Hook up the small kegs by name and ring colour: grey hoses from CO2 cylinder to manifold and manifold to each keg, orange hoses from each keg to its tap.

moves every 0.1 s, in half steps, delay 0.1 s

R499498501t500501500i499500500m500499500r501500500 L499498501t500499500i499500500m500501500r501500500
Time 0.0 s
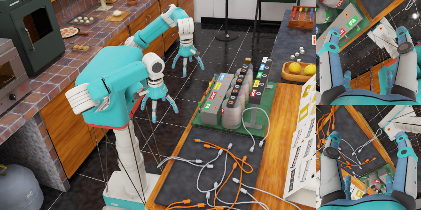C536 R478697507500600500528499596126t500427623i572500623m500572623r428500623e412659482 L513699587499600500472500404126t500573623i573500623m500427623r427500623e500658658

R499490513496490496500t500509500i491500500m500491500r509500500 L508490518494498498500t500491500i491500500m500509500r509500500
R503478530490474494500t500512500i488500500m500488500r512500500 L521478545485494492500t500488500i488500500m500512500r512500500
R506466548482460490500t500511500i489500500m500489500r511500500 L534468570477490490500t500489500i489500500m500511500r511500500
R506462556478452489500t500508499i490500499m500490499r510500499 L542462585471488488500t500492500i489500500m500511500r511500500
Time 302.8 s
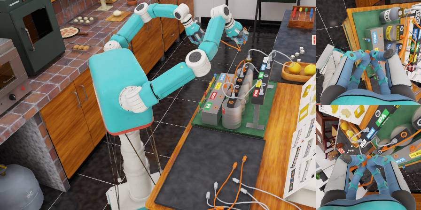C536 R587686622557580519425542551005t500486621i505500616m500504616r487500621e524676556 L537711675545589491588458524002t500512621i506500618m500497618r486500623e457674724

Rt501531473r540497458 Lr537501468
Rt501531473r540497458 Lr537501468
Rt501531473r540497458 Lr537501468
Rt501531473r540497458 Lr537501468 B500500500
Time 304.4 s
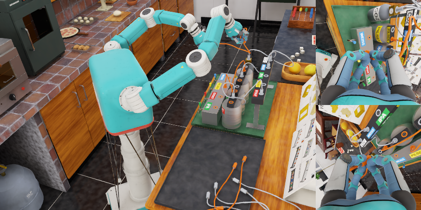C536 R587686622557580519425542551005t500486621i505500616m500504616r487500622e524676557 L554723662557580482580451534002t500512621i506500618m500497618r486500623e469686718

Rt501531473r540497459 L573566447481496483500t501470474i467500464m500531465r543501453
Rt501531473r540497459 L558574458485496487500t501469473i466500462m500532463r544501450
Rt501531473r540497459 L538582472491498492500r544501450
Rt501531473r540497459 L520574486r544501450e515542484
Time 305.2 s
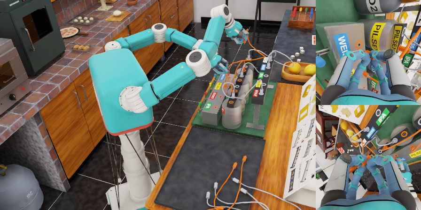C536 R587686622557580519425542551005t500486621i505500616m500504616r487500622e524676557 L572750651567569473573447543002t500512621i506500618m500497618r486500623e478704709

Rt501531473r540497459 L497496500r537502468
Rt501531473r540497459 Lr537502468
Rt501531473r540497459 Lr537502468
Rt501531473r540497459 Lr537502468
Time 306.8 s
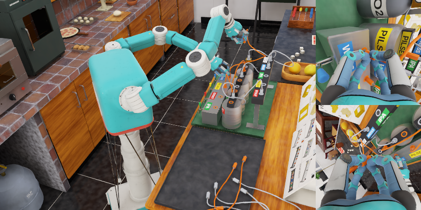C536 R587686622558580519425542551005t500486621i505500616m500504616r487500622e524676557 L574756653568569474572446543002t500512621i506500618m500497618r486500623e479707708

Rt501531473r540496460 Lr544501450
Rt501531473r540496460 Lr544501450
Rt501531473r540496460 Lt500469472r544500452
Rt501531473r540496460
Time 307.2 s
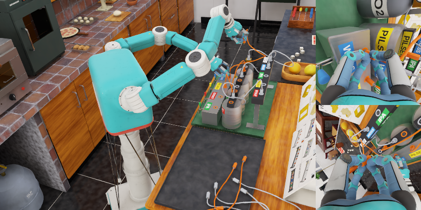C536 R587686622558580519425542551005t500486621i505500616m500504616r487500622e524676557 L574756653568568473572445543001t500512621i505500618m500497617r486500623e479707708

Rt501531473r540496460 L497518500
Rt501531473r540496460 L497524500
Rt501531473r540496460 L497530500
Rt501531473r540496460 L497534500
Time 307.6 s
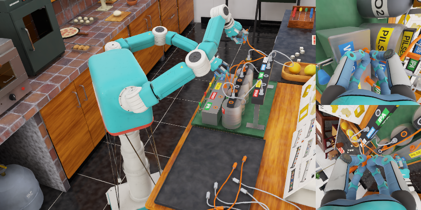C536 R587686622558580519425542551005t500486621i505500616m500504616r487500622e524676557 L574756652568568473572445543001t500512621i505500618m500497617r486500623e479708708

Rt501531473r540496460 L497530500
Rt501531473r539496460
Rt501531473r539496460 L499526499
Rt501531473r539496460 L499516499
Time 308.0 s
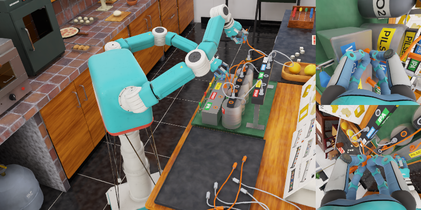C536 R587686622558579519425542551005t500486621i505500616m500504616r487500622e524676557 L573757653569567473571445543001t500512621i505500618m500497617r486500623e479709709

Rt501531473r539496460 L499506499
Rt501531473r539496460 L500500497
Rt501531473r539496460 L500496497
Rt501531473r539496460
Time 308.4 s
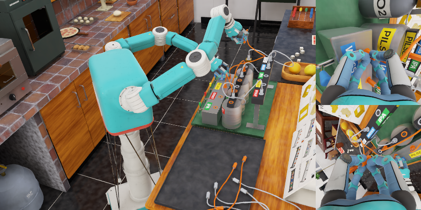C536 R587686622557580519425542551005t500486621i505500616m500504616r487500622e524676557 L573757653567569474572446543001t500512621i505500618m500497617r486500623e479708708

Rt501531473r539496460 Lt500470474i467500464m500531465r543500454
Rt501531473r539496460 Li467500465m500531466r543500455
Rt501531473r539496460 Lt500469472i466500462m500532463r544500452
Rt501531473r539496460
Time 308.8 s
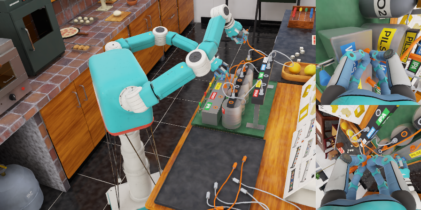C536 R587686622557580519425542551005t500486621i505500616m500504616r487500622e524676557 L573757653567570474573446543001t500512621i506500618m500497617r486500623e479708708

Rt501531473r539496460
Rt501531473r539496460 Lt500470474i467500465m500530466r543500455
Rt501531473r539496460 Lt500481486i479500482m500519483r532500474
Rt501531473r539496461 L499498499t500498498i501500500m500496500r509500494
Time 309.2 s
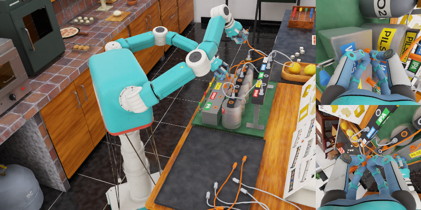C536 R587686622557580519425542551005t500486621i505500616m500504616r487500622e524676557 L573757653567570474573446543001t500512621i506500618m500497617r486500623e479708708

Rt501531473r539496461 Lt500508502i514500505m500483505r495500500
Rt501531473r539496461 Lt500509502r494500500
Rt502531473r539496461 Lt500508502r494500500
Rt502531473r539496461 Lt500507502i506500502m500493503r495500501
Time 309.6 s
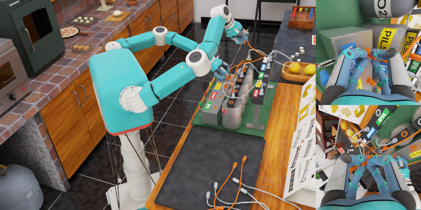C536 R587686622557580519425542551005t500486621i505500616m500504616r487500622e524676557 L573757653567569474573446543020t500519623i516500622m500485621r481500623e479708708

Rt502531473r539496461 Lt500502501m500494502r498500501
Rt502531473r539496461 Lt500499500i503500501r500500501
Rt502531473r539496461 Li503500501m500493503r502500500
Rt502531473r539496461 L500498500i504500501
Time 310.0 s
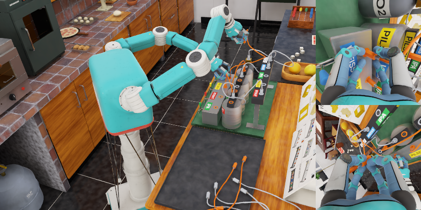C536 R587686622557580519425542551005t500486621i505500616m500504616r487500622e524676557 L574757653567569474573446543026t500522624i518500623m500483622r478500624e479708708

Rt502531473r539496461 L501492501m500492503
Rt502531473r539496461 L503488500t500499500
Rt502531473r539495461 L504484498i500500499m500493502
Rt502531473r539495461 L503482500i499500500m500497501
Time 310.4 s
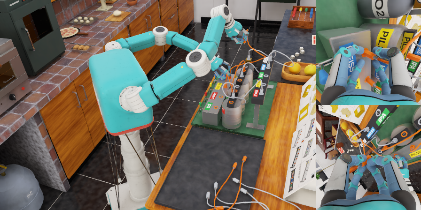C536 R587686622557580519425542551005t500486621i505500616m500504616r487500622e524676557 L574756653567570474573446543030t500521623i522500624m500477624r480500623e479707707

Rt502531473r539495461 L500488500m500502499
Rt502531473r539495461 Li499500500m500504498
Rt502531473r539495461
Rt502531473r539495461
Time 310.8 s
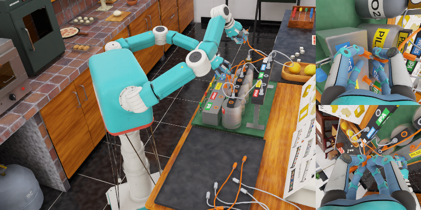C536 R587686622557580519425542551005t500486621i505500616m500504616r487500622e524676557 L575754653567569474573446543029t500520623i521500623m500478624r480500623e479706707

Rt502531473r539495461 Lt500494500i494500500m500507500r505500500
Rt502531473r539495461 Li490500500m500511500
Rt502531473r539495461 Lt500494500i495500500r505500500
Rt502531473r539495461 Lt500494500i494500500m500506500r506500500
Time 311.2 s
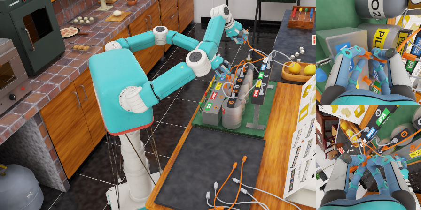C536 R587686622557580519425542551005t500486621i505500616m500504616r487500622e524676557 L575754652567569474573446543017t500515624i515500624m500485624r483500623e479706707

Rt502531473r539495461 Lm500503500r506500500
Rt502531473r539495461 Lt500495497i492500496m500508496r508500496
Rt502531473r539495461 Lt500489494i484500491m500516491r516500491
Rt502531473r539495461 Lt500491495i488500494m500513493r513500493
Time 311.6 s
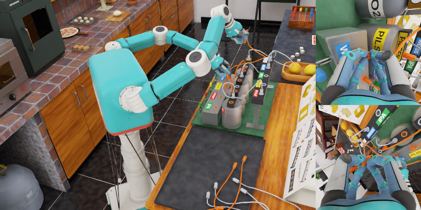C536 R587686622557580519425542551005t500486621i505500616m500504616r487500622e524676557 L575754652567569474573446543008t500511623i509500622m500490623r487500623e479706707

Rt502531473r539495461 Lt500493497i493500497m500510495r509500495
Rt502531473r539495462 Lt500494497m500509496r509500496
Rt502531473r539495462
Rt502531473r539495462
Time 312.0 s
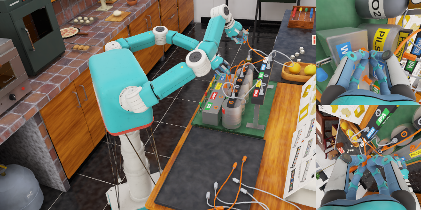C536 R587686622558580519425542551005t500486621i505500616m500504616r487500622e524676557 L575754653567570474573446543007t500511623i507500621m500491623r488500623e479706707

Rt502531473r539495462
Rt502531473r539495462
Rt502531473r539495462
Rt502531473r539495462
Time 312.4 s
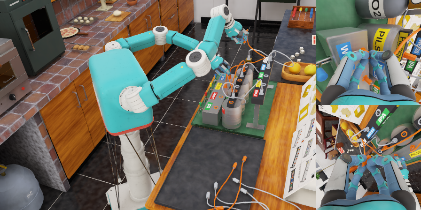C536 R587686622558580519425542551005t500486621i505500616m500504616r486500622e524676557 L575754653567570474573446543006t500511623i507500621m500491623r488500623e479706707

Rt502531473r539495462
Rt502531473r539495462 L501498499
Rt502531473r539495462 L500506500
Rt502531473r539495462 L500514500
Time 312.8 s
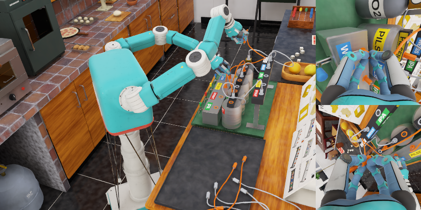C536 R587686622558580519425542551005t500486621i505500616m500504616r486500622e524676557 L575754653567570474573446543006t500511623i507500621m500491623r488500623e479706707

Rt502531473r539495462 L499520499
Rt502531473r539495462 L497524500i495500498
Rt502531473r539495462 L499530501
Rt502531473r539495462 L499534501
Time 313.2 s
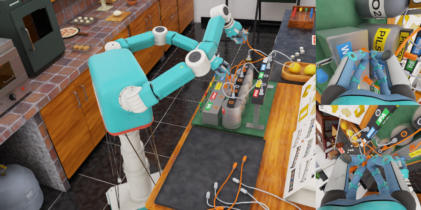C536 R587686622558579519425542551005t500486621i505500616m500504616r486500622e524676557 L574755652568568473572445543004t500510623i506500621m500493622r488500623e479707708

Rt502531473r539495462
Rt502531473r539495462 L500528500
Rt502531473r539495462 L501512499
Rt502531473r539495462 L503498500e504490493
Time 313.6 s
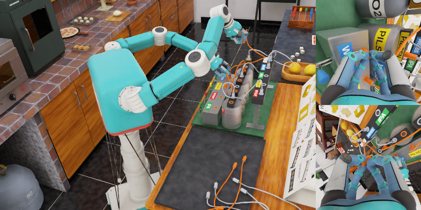C536 R587686622558579519425542551005t500486621i505500616m500504616r486500622e524676557 L574755653568568473571445543004t500510623i506500621m500493622r487500623e479708708

Rt502531473r539495462 L503490500e504482493
Rt502531473r539495462 L501484499e501486496
Rt502531473r539495462 Le503498497
Rt502531473r539495462
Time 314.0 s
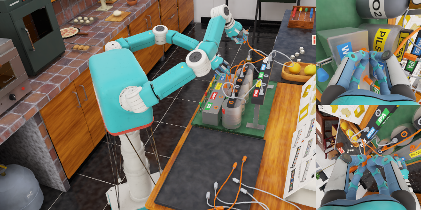C536 R587686622558580519425542551005t500486621i505500616m500504616r486500622e524676556 L575753653567570474573446543002t500508621i506500621m500492622r490500622e479705707

Rt502531473r538495462 Lt500498499i497500498m500506497r506500497
Rt502531473r538495462 Lt500499500i499500499m500504498r504500498
Rt502531473r538495462
Rt502531473r538495462 Lm500503499r503500499
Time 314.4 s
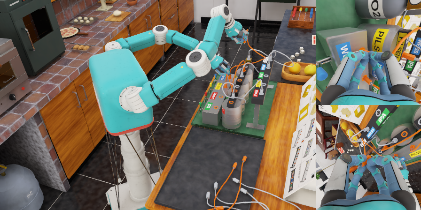C536 R587686622557580519425542551005t500486621i505500616m500504616r486500622e524676557 L575753653567570474573446543002t500508622i507500622m500493622r490500622e479706707

Rt502531473r538494462 Lt500499500i499500500m500502499r502500499
Rt502531473r538494463 Lt500501500
Rt502531473r538494463 Lt500505501i505500501m500496500r497500500
Rt502531473r538494463 L501494499t500513501i513500501m500488500r490500500
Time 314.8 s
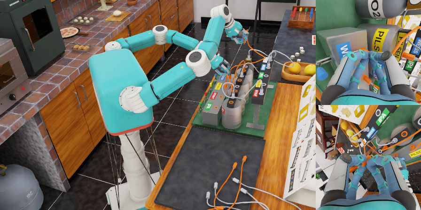C536 R587686622557580519425542551005t500486621i505500616m500504616r486500622e524676557 L575753653567570474573446543003t500508622i508500622m500492623r490500623e479705707

Rt502531473r538494463 Lt500516501i516500501m500484501r486500501
Rt502531473r538494463 L500496497i514500501m500486501r486500501
Rt502531473r538494463 Lr492500500
Rt502531473r538494463 Li504500500m500496500r497500500
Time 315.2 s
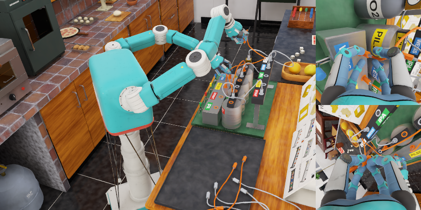C536 R587686622557580519425542551005t500486621i505500616m500504616r486500622e524676557 L575753653567569474573446543030t500523623i521500623m500479623r478500623e479705707

Rt502531473r538494463
Rt502531473r538494463
Rt502531473r538494463 L497496500
Rt502531473r538494463 L497494500
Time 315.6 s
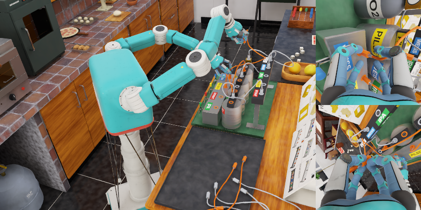C536 R587686622557580519425542551005t500486621i505500616m500504616r486500622e524676557 L575753652567569474573446543036t500525623i525500623m500475623r475500623e479705707

Rt502531473r538494463 L497492500
Rt502531473r538494463 L493488502
Rt502531473r538494463 L478476507
Rt502531473r538494463 L457458515
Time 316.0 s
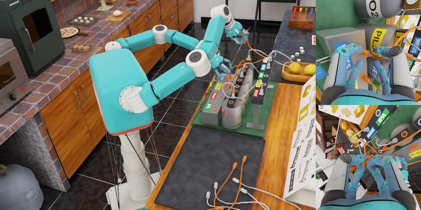C536 R587686622557580519425542551005t500486621i505500616m500504616r486500622e524676557 L574751653567570474573446543036t500525623i525500623m500475623r475500623e478704709

Rt502531473r538494463 L439438523
Rt502531473r538494463 L428424527
Rt502531473r538494463 L425420527e448444553
Rt502531473r538494463 L431426524
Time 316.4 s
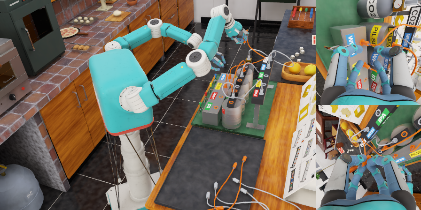C536 R587686622557580519425542551005t500486621i505500616m500504616r486500622e524676557 L563740658567569474572446543036t500525623i525500623m500475623r475500623e471697718

Rt502531473r538494463 L445440520
Rt502531473r538494463 L461458514
Rt502531473r538494463 L479480506
Rt502531473r538494463 L494492500
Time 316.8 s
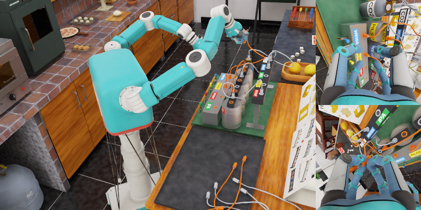C536 R587686622557580519425542551005t500486621i505500616m500504616r486500622e524676557 L550727662567570474573446543036t500525623i525500623m500475623r475500623e462688726

Rt502531473r538494463
Rt502531473r538494463
R496502499500504500500t502531473r538494463
R493518499500516500500t502531473r538494463
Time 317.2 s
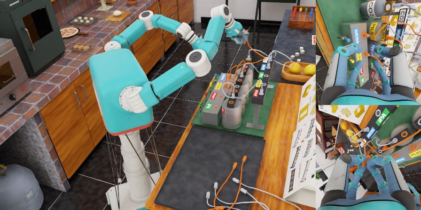C536 R587686622558580519425542551005t500486621i505500616m500504616r486500622e524676557 L550727662567570474573447543036t500525623i525500623m500475623r475500623e461688726

R490538496499528501500t502531473r538494463
R487556497500538503500t502531473r538494463
R487568497501546501500t502531473r538494463
R486572495500550497500t502531473r538494464
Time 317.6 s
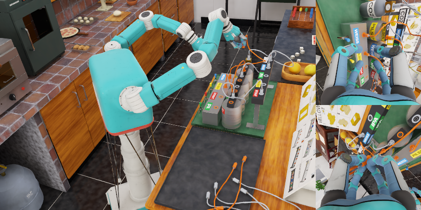C536 R586694622559580508436541565005t500486621i505500616m500504616r486500622e525679558 L550727662567570474573447543036t500525623i525500623m500475623r475500623e461688726

R484574497498550496500t502531473r538494464
R486580495500550494500t502531473r538494464
R491582495501544493500t502531473r538494464
R497582495501528496500t502531473r538494464
